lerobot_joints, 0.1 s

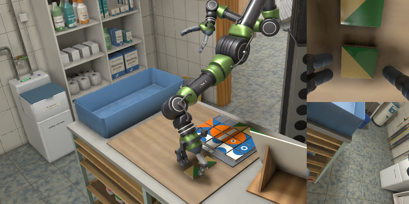R joints 17 -17 129 44 -111 0, 445 -161 196, 73 46 -50, 68 -45 58, 126, tips 0 -75 146, 12 74 147, -12 74 147. L joints 52 39 40 -42 -78 -86, 394 739 31, -2 1 -100, -73 68 2, 62, tips 0 40 139, 12 -39 140, -12 -39 140. Torso joints 784. Base. Camera 306 1659 815, 19 -86 -48, -98 -16 -10
{"right_j1.pos": 17.2, "right_j2.pos": -16.6, "right_j3.pos": 128.6, "right_j4.pos": 44.1, "right_j5.pos": -110.7, "right_j6.pos": -0.3, "right_grip.pos": 100, "right_thumb_x.pos": 0.0, "right_thumb_y.pos": -74.9, "right_thumb_z.pos": 145.6, "right_index_x.pos": 11.5, "right_index_y.pos": 73.8, "right_index_z.pos": 146.7, "right_middle_x.pos": -11.5, "right_middle_y.pos": 73.8, "right_middle_z.pos": 146.7, "left_j1.pos": 51.7, "left_j2.pos": 39.0, "left_j3.pos": 39.5, "left_j4.pos": -42.2, "left_j5.pos": -78.3, "left_j6.pos": -86.0, "left_grip.pos": 49, "left_thumb_x.pos": 0.0, "left_thumb_y.pos": 40.3, "left_thumb_z.pos": 138.6, "left_index_x.pos": 11.5, "left_index_y.pos": -38.9, "left_index_z.pos": 139.6, "left_middle_x.pos": -11.5, "left_middle_y.pos": -38.8, "left_middle_z.pos": 139.6, "t1.pos": 784.2, "forward.pos": 0.0, "left.pos": 0.0, "turn_left.pos": 0.0}

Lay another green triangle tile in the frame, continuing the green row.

{"right_j1.pos": 17.3, "right_j2.pos": -16.6, "right_j3.pos": 128.6, "right_j4.pos": 44.1, "right_j5.pos": -110.7, "right_j6.pos": -0.3, "right_grip.pos": 100, "right_thumb_x.pos": 0.0, "right_thumb_y.pos": -74.8, "right_thumb_z.pos": 145.6, "right_index_x.pos": 11.5, "right_index_y.pos": 73.6, "right_index_z.pos": 146.8, "right_middle_x.pos": -11.5, "right_middle_y.pos": 73.6, "right_middle_z.pos": 146.8, "left_j1.pos": 51.7, "left_j2.pos": 39.9, "left_j3.pos": 36.4, "left_j4.pos": -42.5, "left_j5.pos": -76.7, "left_j6.pos": -84.4, "left_grip.pos": 44, "left_thumb_x.pos": 0.0, "left_thumb_y.pos": 35.3, "left_thumb_z.pos": 132.6, "left_index_x.pos": 11.5, "left_index_y.pos": -34.9, "left_index_z.pos": 133.6, "left_middle_x.pos": -11.5, "left_middle_y.pos": -34.8, "left_middle_z.pos": 133.6, "t1.pos": 784.2, "forward.pos": 0.0, "left.pos": 0.0, "turn_left.pos": 0.0}
